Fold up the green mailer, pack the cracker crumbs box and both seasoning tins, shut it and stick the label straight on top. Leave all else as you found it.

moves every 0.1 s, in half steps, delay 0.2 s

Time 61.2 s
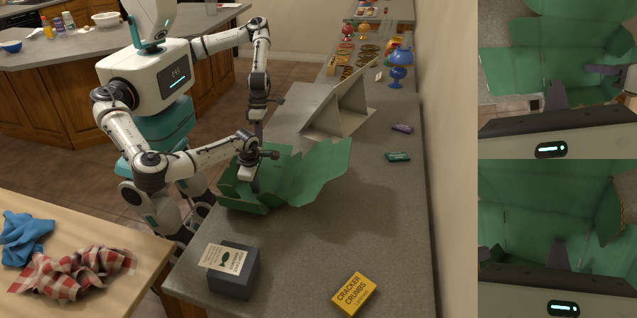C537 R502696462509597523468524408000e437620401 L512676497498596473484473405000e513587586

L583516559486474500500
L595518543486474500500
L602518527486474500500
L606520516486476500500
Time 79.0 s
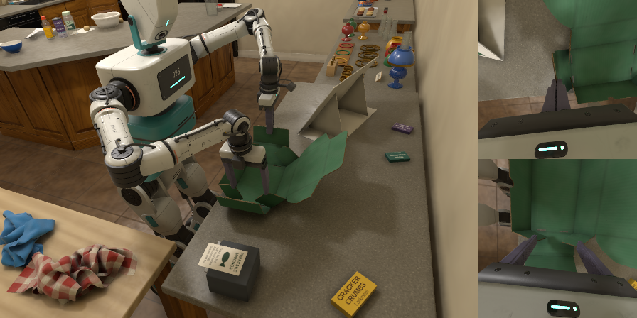C537 R497675441510599511592495461103e427610394 L519667515500600500467500406002e511580587

R493520512500500497500 L496488487
R493522512499498496464 L496488484
R495520510 L496490484
R497518508499500499486 L498492486
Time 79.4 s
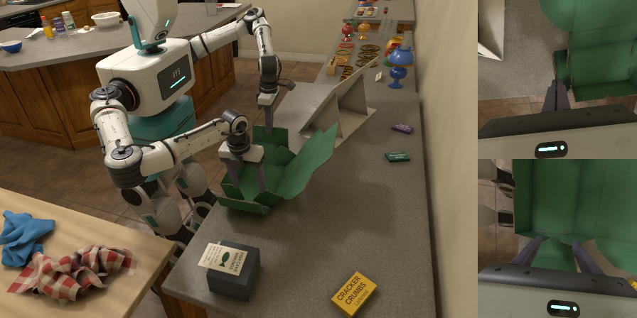C537 R497676443512599510592493461070e427610393 L518666514500600500467500406002e511579586

R494522511500498500500 L497494491
R495518510500498500486
R493522510501496504500
R495520510503496506488
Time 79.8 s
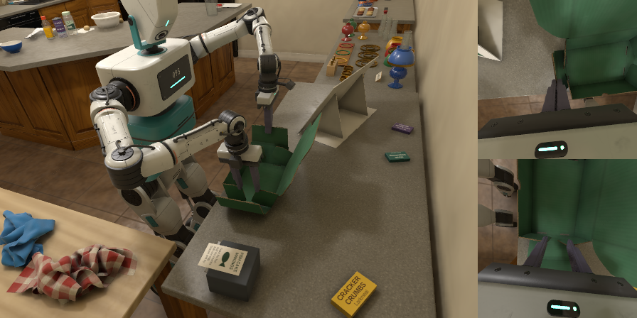C537 R496677445513599509592491462040e427611393 L518664511500600500467500406002e511578584

R495524510505494511500
R497520508505492514490
R497524506 L501502499
R499522501501498504500
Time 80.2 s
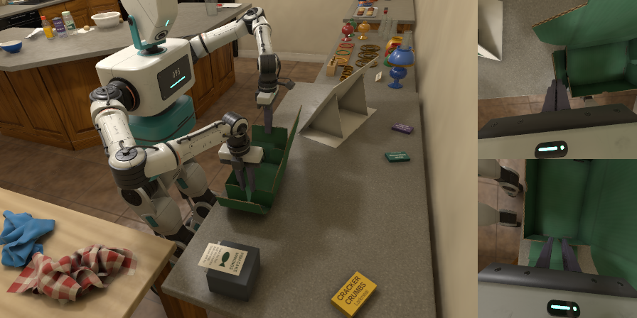C537 R496679446508599512594496466013e429612394 L518664511500600500467500406002e511578584

R497524500
R499526499
hold
hold
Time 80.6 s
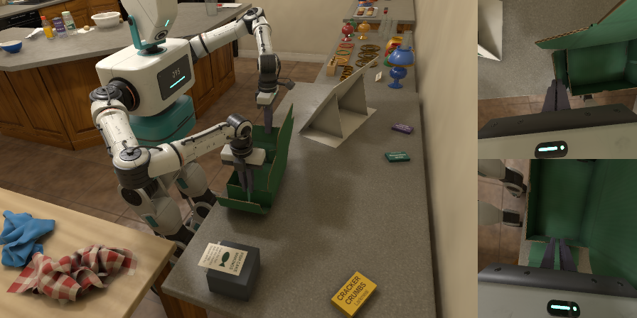C537 R496680447506599513594499467011e430612395 L518664511500600500467500406002e511578584

R499524499503500506500 L505510511e498498510
R497522500503500509500 L509518522500500500538
R497522497 L507514516
hold
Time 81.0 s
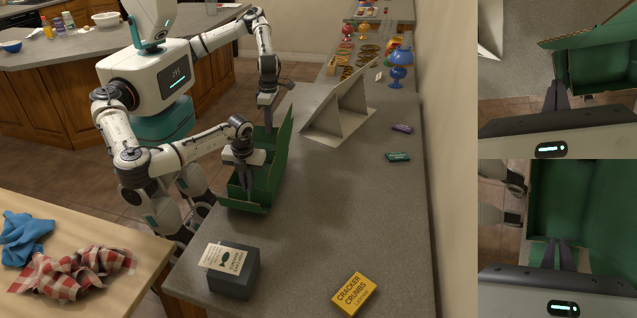C537 R496680447504599514595501467011e431613396 L518665513500600500467500406002e511578584

hold
hold
L504500499
L506496503500500500516
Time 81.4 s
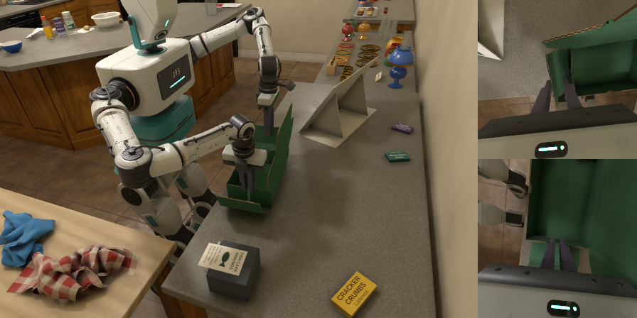C537 R496680447503599514595502467011e431613396 L518666515500600500467500406039e511579586

L512468530496500498500
L519444559489498494500e471480592
L520464571475496485500e453492634
L517498574461494479500e435530662
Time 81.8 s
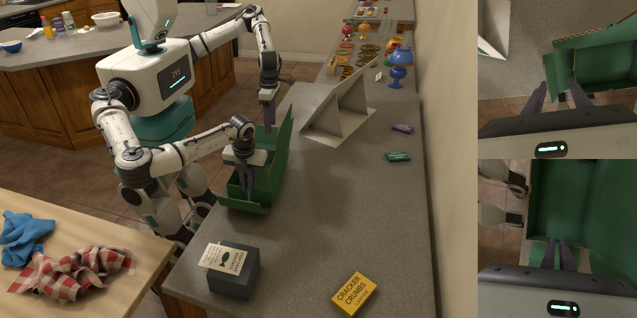C537 R496680447503599514595502467011e431613396 L520662519502600497467498405056e510578590

L512516571457492477500
L511520564455492479500
L511524558455492479500
L505552534461494490500
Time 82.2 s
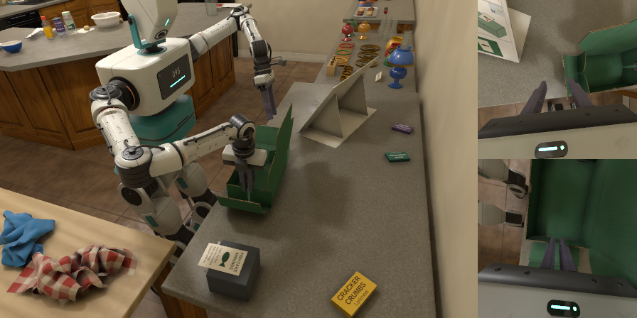C537 R496680447503599514595502467011e431612396 L523661535518593469470475408056e496583624

L496586501466500507500
L491594467474502513500
Re499508501 L484580439483500511500e548512469
L476548424484502509500
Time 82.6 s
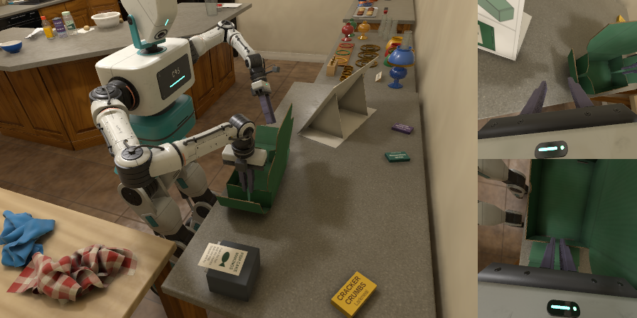C537 R496680447503599514594502467011e431612396 L523674540522580444471451418056e477601643

L473514424480502513500
L480484431478504512500
L482472440481504512500
L483468444487502509500
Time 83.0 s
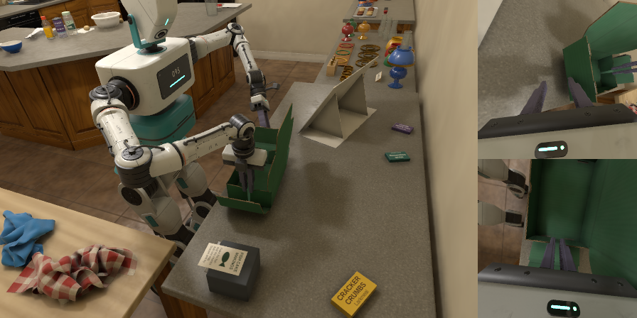C537 R496680447503599514594502467011e431612396 L517681525514572433474437427056e487603636

L482470443493502504500
L481480441500502500500e539494463
L481494441507498496500e548496449
Re501510501 L483504447517496492500e550504439
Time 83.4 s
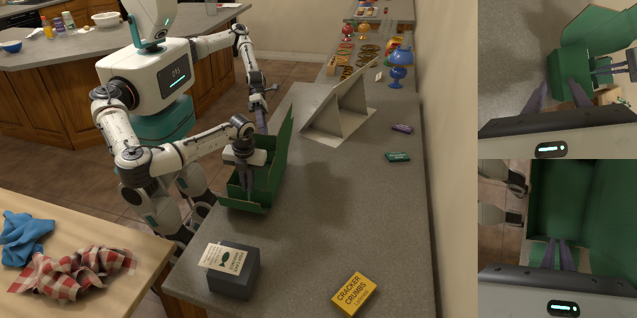C537 R496680447503599514594502467011e431613396 L513675512509567427476430433056e492603631

Re500500500 L487510457523496487494e552506430
L493518469529496484500
L498528483536494480490
L502536493542494477500
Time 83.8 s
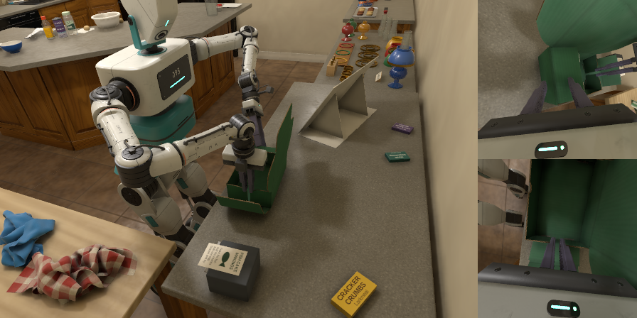C537 R496680447503599514594502467011e431612396 L510676502517576437472442423056e503603618

L501542499546496476492
L503542500547498478500e533486368
L503542503544500483490e518486376
L504540507536500488500
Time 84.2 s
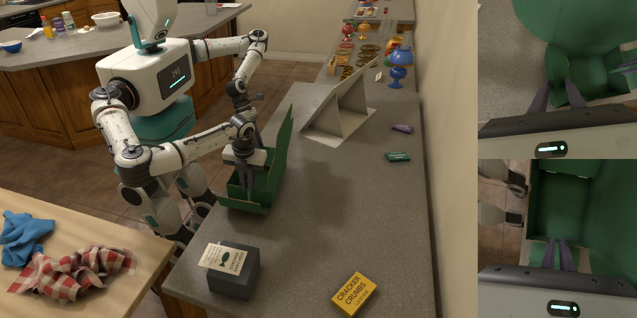C537 R496680447503599514594502467011e431612396 L509684500535588467468479408040e515601588

L504538507523500492490
L505532511514500498488
L504526507507500502490
L503520506503500503488
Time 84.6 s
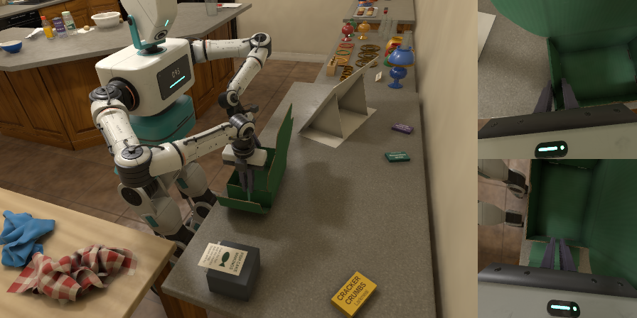C537 R496680447503599514594502467011e431612396 L510689502542589484467499406020e515601574

L501516501
hold
hold
L500514497500500503497
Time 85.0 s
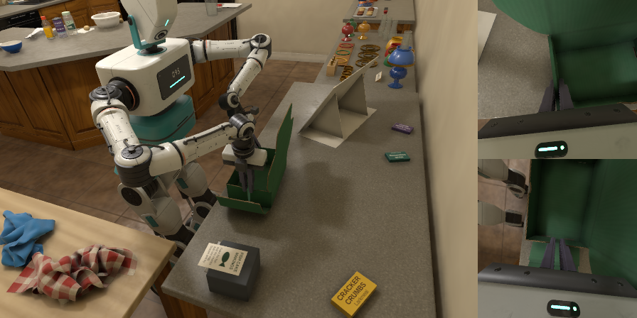C537 R496680447503599514594502467011e431612396 L510690503542589485467500406010e515601574

hold
L500514497
hold
hold
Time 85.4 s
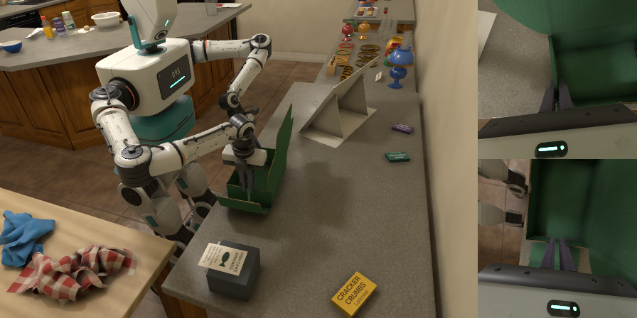C537 R496680447503599514594502467011e431612396 L510690503542589485467500405009e515602574

hold
hold
R487490501500500500500
R478460512499506499503 L499512499
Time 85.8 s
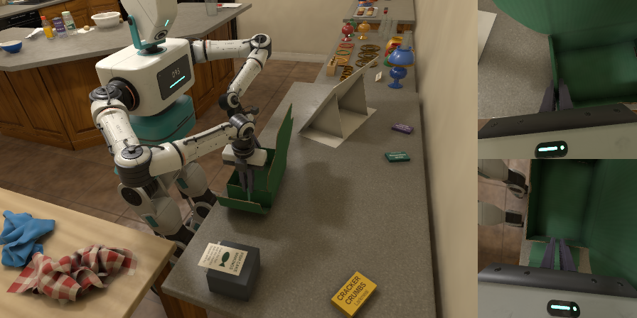C537 R496680447503599514594502467011e431612396 L510690503542589486467500405008e515602574

R490454545506532503497
R510462573512562510496
R518472587516574515500e543496525
R520474588518578516500e542494527
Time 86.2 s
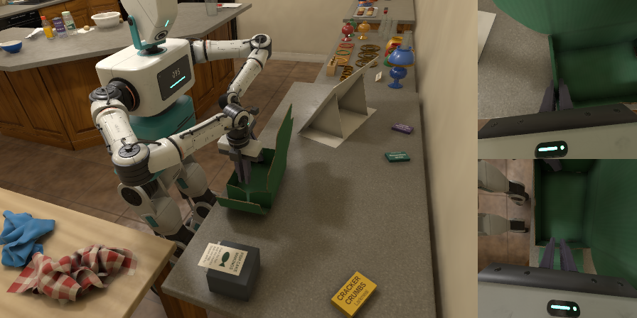C537 R494673454504599516587504452013e431610395 L510690503542589486467500406008e515602574

R524476587519578515500e540498528
R531482583518578513500e537502528
R541490579518578513500e539504532
R553496574516578515492e543506540
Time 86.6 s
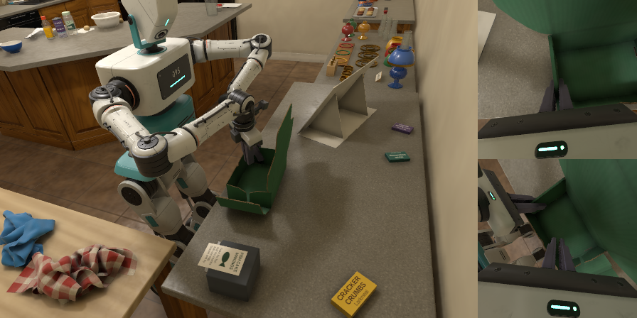C537 R498667473505596526545521413008e441609402 L510690503542589486467500406008e515601574

R560504570518578516500e542510542
R561512569518574513500e540510542
R559534568512550507500
R552552564506524503500
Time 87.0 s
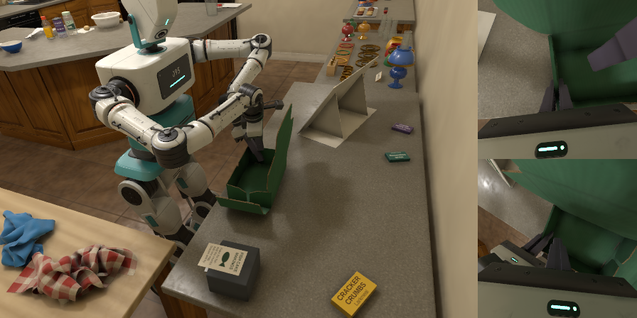C537 R510667489512594533487534407000e450610411 L510690503542589486467500406008e515601574

R529558536
R507550507501502499500
R497540494
R496550493 L499512501500500503504
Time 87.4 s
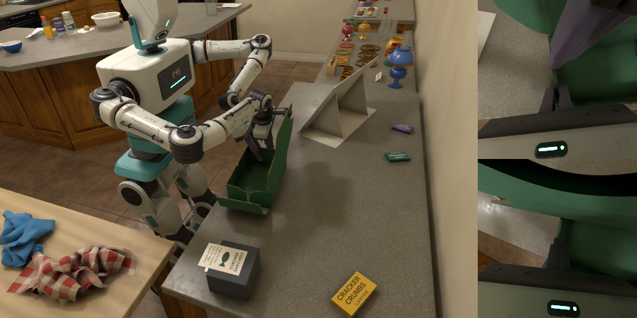C537 R518676500515593535470538412000e458615421 L510690503542589486467500406008e515602574

R495556491
R493560490 L499514501
R495562491493500504500 L499516501
R493562490 L503510500
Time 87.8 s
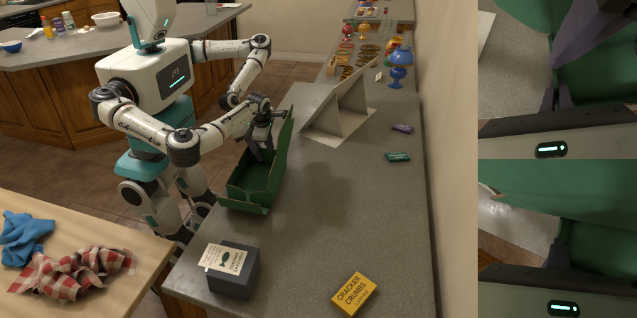C537 R518676500517591538471541414000e457617420 L510691503542590486467500406011e515602574

L506506500
L506504500
hold
hold
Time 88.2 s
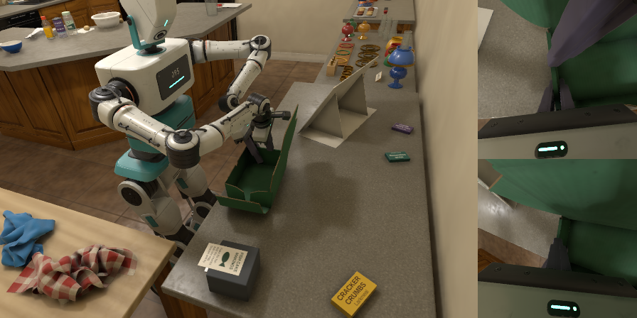C537 R518676500517591538471542414000e456617419 L510692503542590486467500406012e515603574

hold
hold
L507504499
hold
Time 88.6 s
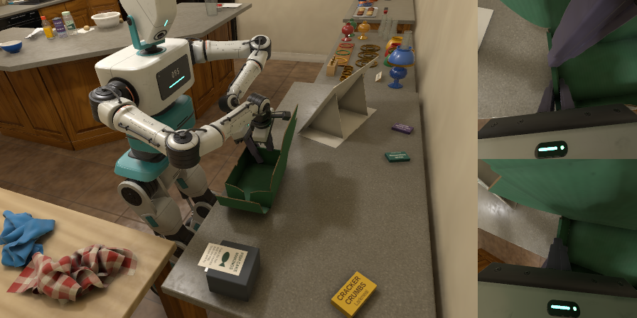C537 R518676500517591538471542414000e456618419 L510692503542590486467500406012e515603574

hold
hold
hold
hold
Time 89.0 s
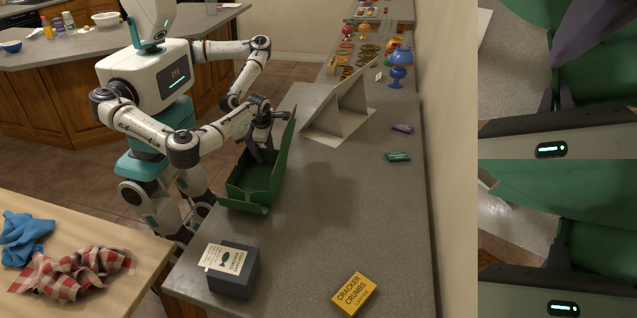C537 R518677500517591538471542414000e456618419 L510692503542590486467500406012e515603574

hold
R485508478 L504500499500500500496
R476462462490500504510e489464477
R468434440490502493507e466450447 L503502500
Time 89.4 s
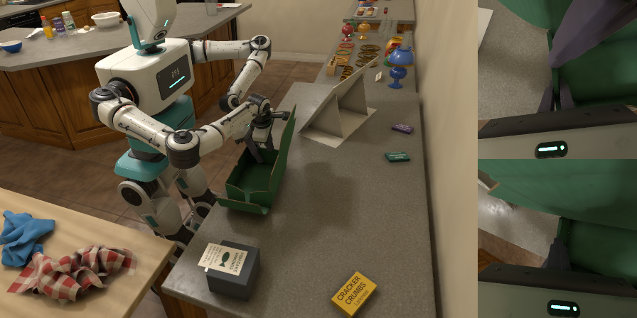C537 R518677500517591538470541414000e456618419 L510692503542590485467500406013e515603574

R454446406486504488508 L499504501
R448472389486504488500 L500504500500500500497
R450482385486504485510 L500504500
R446486384486504485500
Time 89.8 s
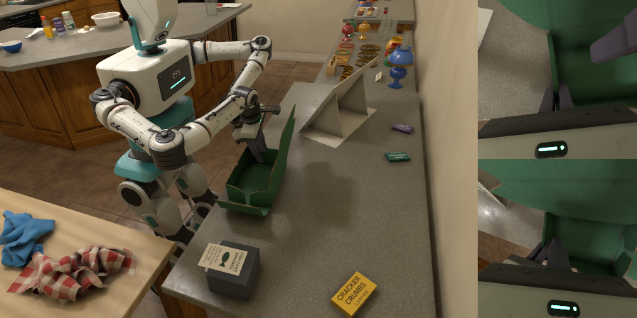C537 R510666484521593530470535411004e449610409 L511693503541590485467500405009e516603574

R447486382486504488509e392484437
R449488384486506488500e390484450
R447488385486506488504e380484456
R447486385485504487500
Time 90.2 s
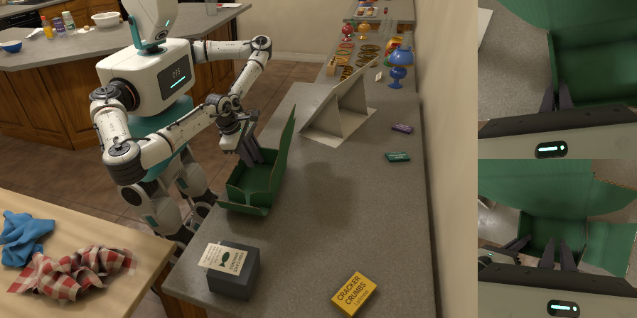C537 R499663458533592520470530409013e427607393 L511693503541590485467500406009e516603574

R450486385485504487504
R451490387488506487500
R451496387493506490517
R454516390513502491500
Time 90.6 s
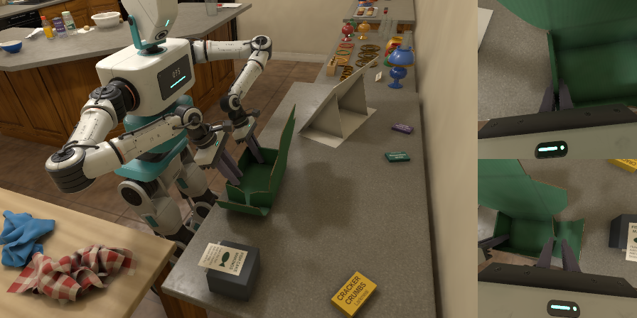C537 R487660433543590509469524408021e399605386 L511693503541590485467500406009e515603574

R462538398533498491518
R479574437540498493500
R496598481537498493500
R501572501521498496500
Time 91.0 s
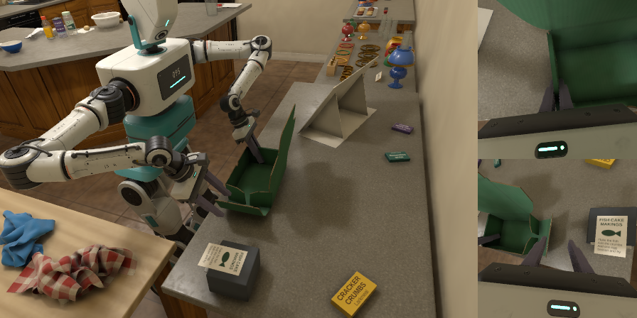C537 R478668410550583525471543415056e370603390 L511693503541590485467500406009e515603574

hold
R500502503
hold
R503504506500500500500
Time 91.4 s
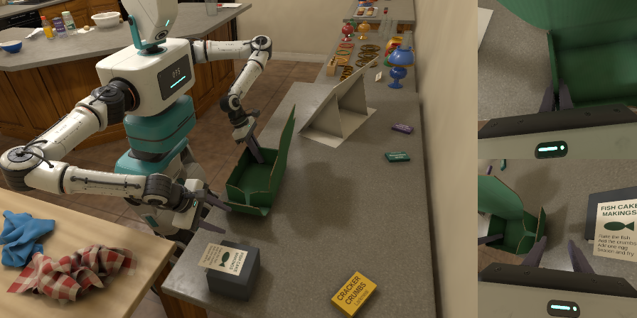C537 R478677410552579533472552419056e371604389 L511693503541590485467500406009e515603574

R513524540506500497500
R523542574511500498500
R527526582520498498500
R524500573526496498500
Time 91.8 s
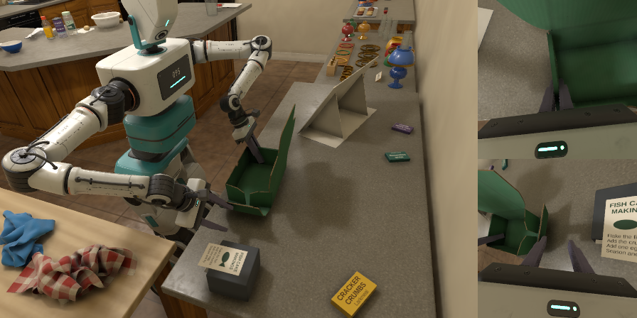C537 R481682418553577536473555421056e374606388 L511693503541590485467500406009e515603574

R522480562523496498500
R519470556520496498500
R518468554513498499500e520498495
R519474556504498499500
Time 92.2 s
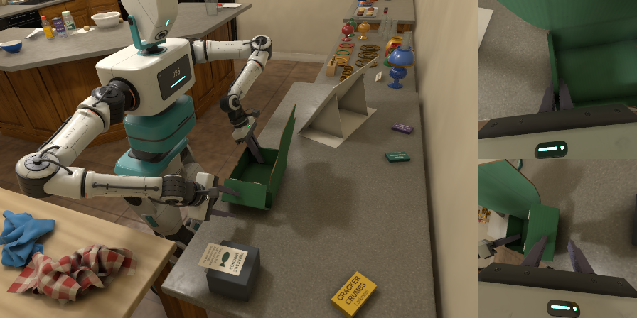C537 R485679431553570549476567430056e379608388 L511693503541590485467500406009e515603574

R521486557497500500500
R519498556489502502497
R515506549479502504500
R511512539470504503494
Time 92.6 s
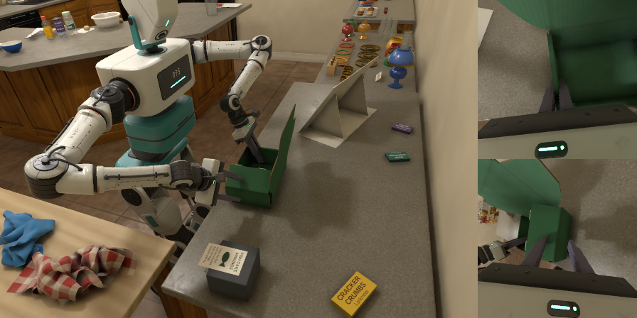C537 R489675443553569550476568431056e384609387 L511693503541590485467500406009e515603574

R508522523463506504500
R505530509457506507500
R504538502452504510495
R504540499447504511490
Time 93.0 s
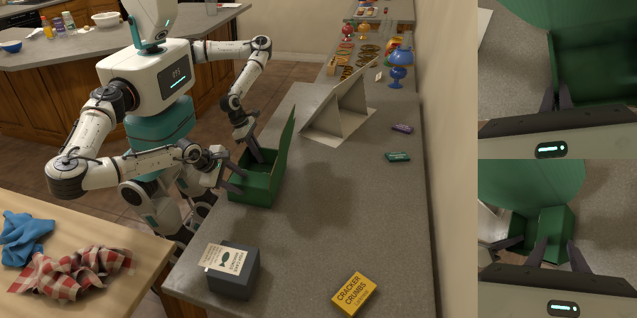C537 R491678451552580530472549418050e395610386 L511693503541590485467500406009e515603574

R503540494450502511500e611510528
R500536492459502511489
R498532489469502510500
R495530489479500506488
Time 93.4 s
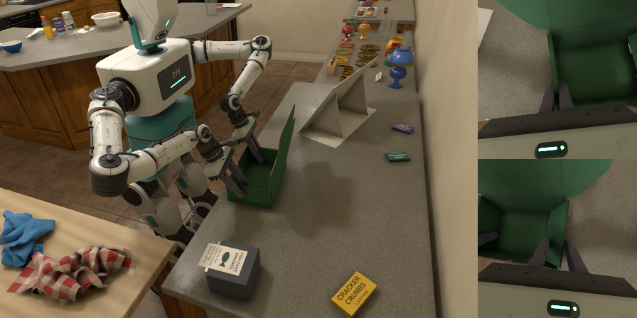C537 R492687450545589495468511406030e422613392 L511693503541590485467500406009e515603574

R495528486489500505500
R495522491498500504490 L500504500500500500517
R495516491 L500498500
R497514497501500501496 L499494499
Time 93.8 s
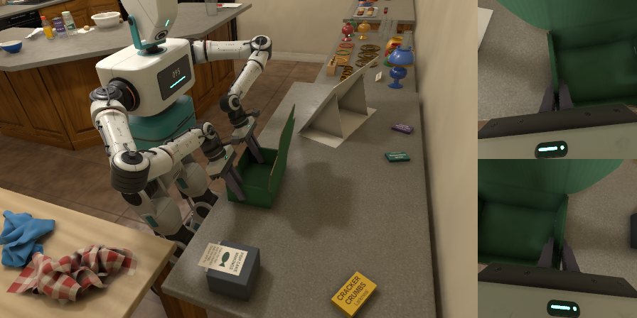C537 R491690448542589485467500405012e427614394 L511693503541590485467500406009e515603574

R499512499 L500492497
L500494497
hold
hold
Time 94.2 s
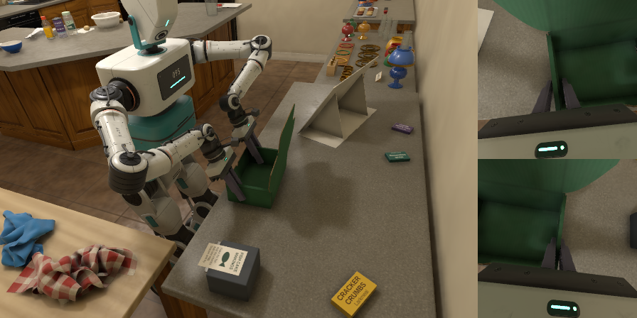C537 R491690448543589485468500405009e426615394 L510692503542590485467500406026e515603574

hold
hold
hold
hold
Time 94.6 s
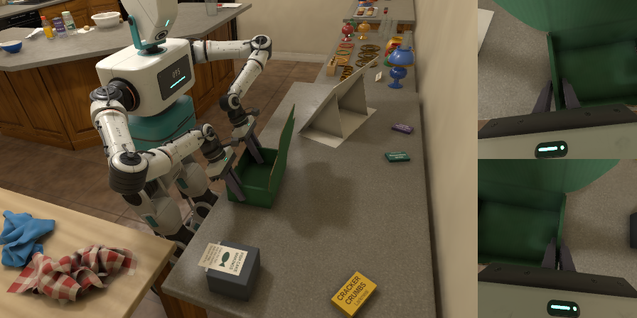C537 R491690448543589485468500405009e426615394 L510692503542590485467500406026e515603574

L497500500
hold
hold
hold
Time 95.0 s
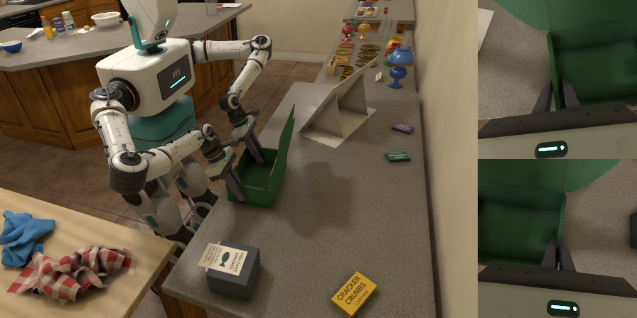C537 R491690448543589485468500405009e426615394 L510692503541590485467500405026e515603574

L494442503e497456503
R499510501 L487388504
L487388504
L490418495500500503494
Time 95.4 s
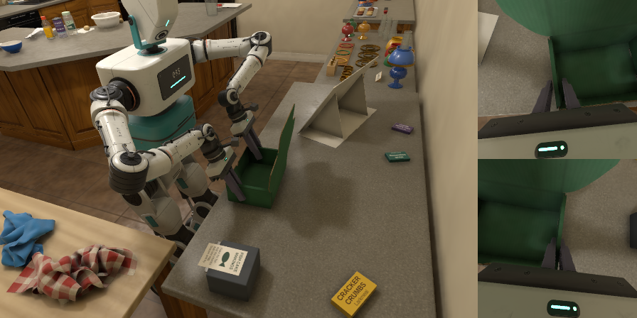C537 R491690448543589485467500405009e427615394 L508679504542590485467499406026e515594576

L490454454497502514500
L487484410489504527488
L485496391486504532500e501516458
L487498389486504532495e500520453
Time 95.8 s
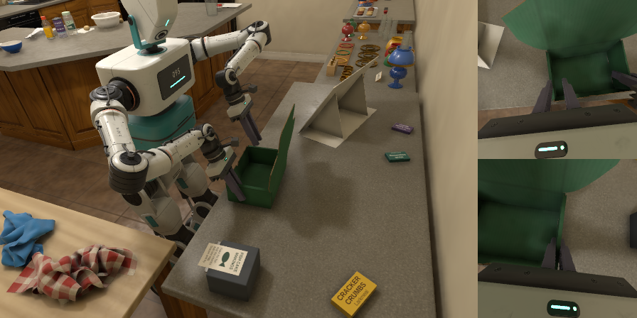C537 R491690448543589485467500405009e427615394 L506668497535592483466495406016e514589576

L485498388486506532500e499530449
L485500388485506533492e496536446
L485500388483504532500
L485506391485504531500
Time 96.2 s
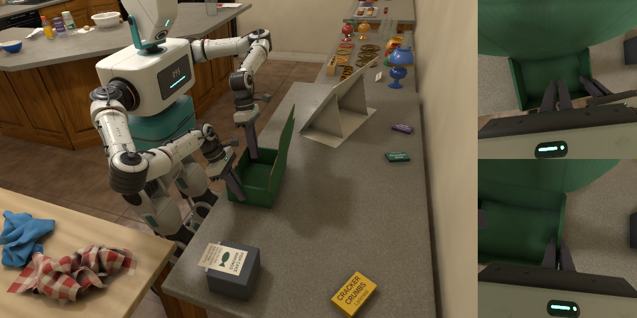C537 R491690448543589485467500405009e427615394 L503667473510596473467477408000e514594565

L489530398489504521500
L493552413493502510500
L496558449
L499554487
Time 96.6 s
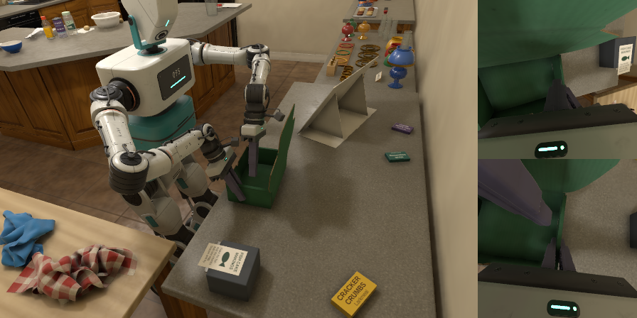C537 R491690448543589485467500405009e427615394 L500671450491593465470464412000e511604551

L501544504e500518503
R499510501501500501504 L501556507e499520501
L503562509e497522497
R499510501 L503564509
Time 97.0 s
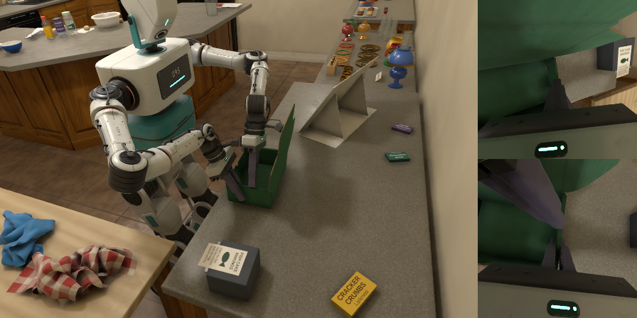C537 R491691448543589485467500405009e426615394 L499676446490592461470460413000e509609546

R499510501 L501562507
R501510499 L501564510
R503508500501500501500
hold
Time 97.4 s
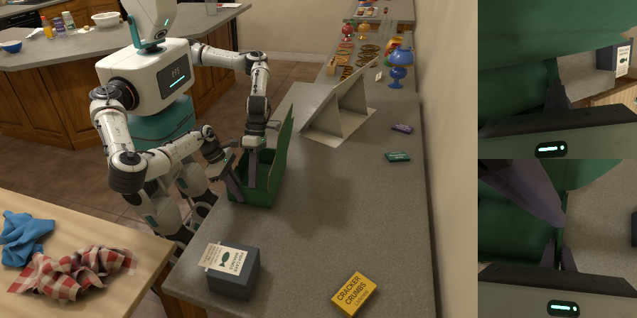C537 R491692448542589485468500405013e426615394 L499677446490591459470458414000e510610547

hold
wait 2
R497444500501500501508 L503506527
R489386502501500501513e495442491 L505454553
R487382504e495434491 L514430583
